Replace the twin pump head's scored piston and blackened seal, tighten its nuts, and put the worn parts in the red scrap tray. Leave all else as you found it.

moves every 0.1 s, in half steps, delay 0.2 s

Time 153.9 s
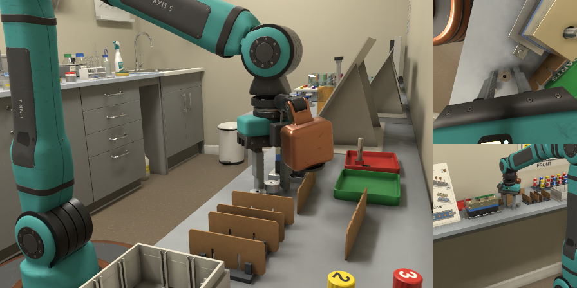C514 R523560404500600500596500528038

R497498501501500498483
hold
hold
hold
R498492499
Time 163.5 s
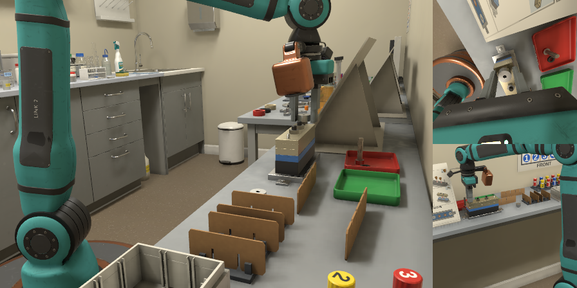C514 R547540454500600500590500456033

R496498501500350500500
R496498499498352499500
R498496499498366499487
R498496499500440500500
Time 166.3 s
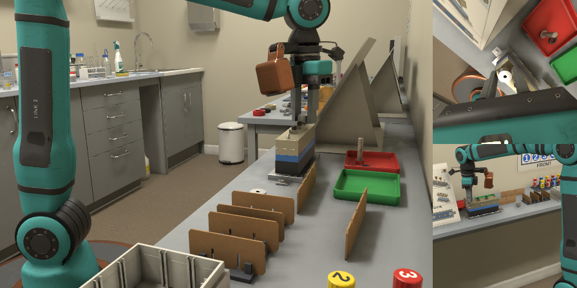C514 R547540454500600500566500425033

R497498501501352498500
R497496501501352498500
R496496501501352498500
R496496499499352497500
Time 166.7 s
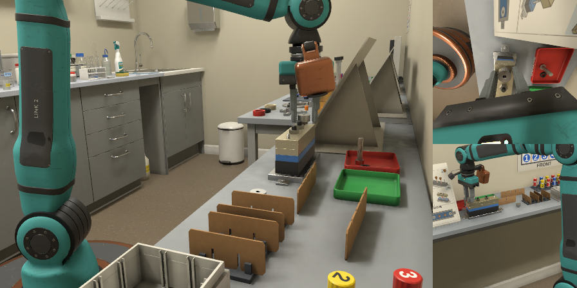C514 R547540454500600500600500495033

R496498499499366497487
R498498499498438499500
R498498499500524500500
R497498501500596500500
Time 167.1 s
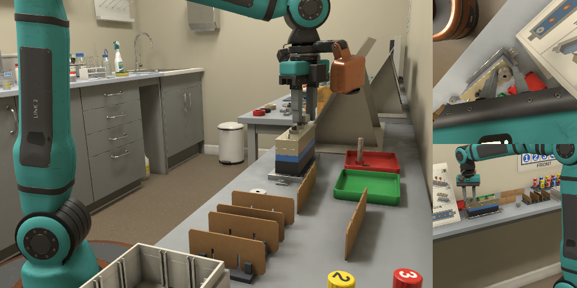C514 R547540454500600500574500567032

R497498501500634500500
R497498501500646500500
R497498501500648500500
R498498499500648500500
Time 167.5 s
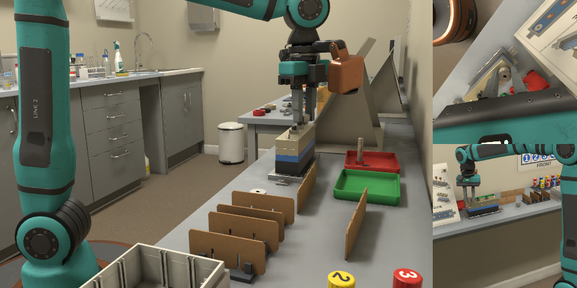C514 R547540454500600500589500546026

R498498499502648501500
R498498499503650499500
R497498501501650498500
R497498501500650500500
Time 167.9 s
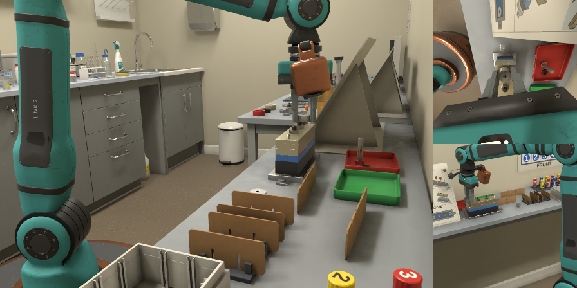C514 R547540454500600500595500469026

R497498501500642500500
R497498501500604500500
R497498501500562500500
hold
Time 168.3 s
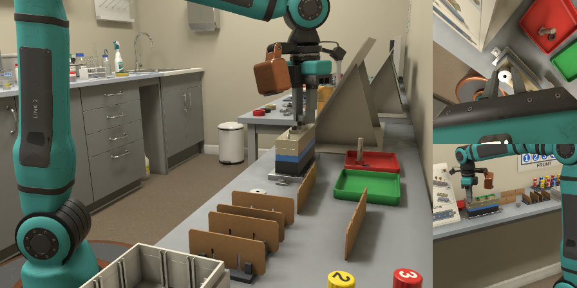C514 R547540454500600500545500411026

hold
hold
hold
R498498499500456500510
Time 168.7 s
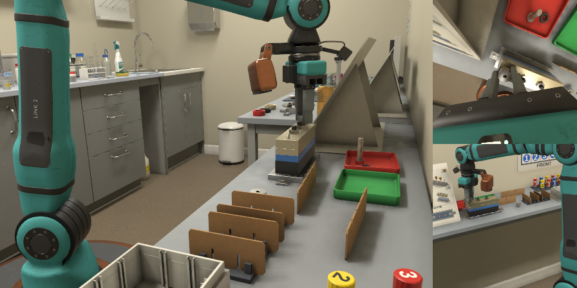C514 R547540454500600500520500402026

R498498499500410500507
R498496499500372500500
R498496499500358500500
R497496501500354500500
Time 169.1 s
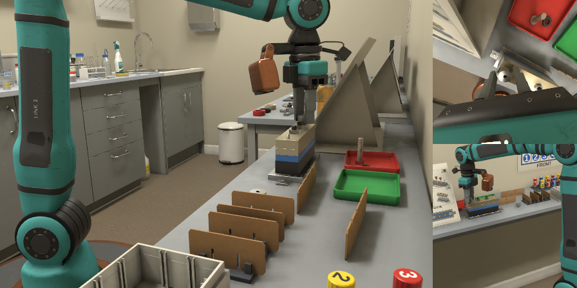C514 R547540454500600500535500406033

R497498501500352500500
R496498501500350500500
R496498499501350498500
R496496499501350498500
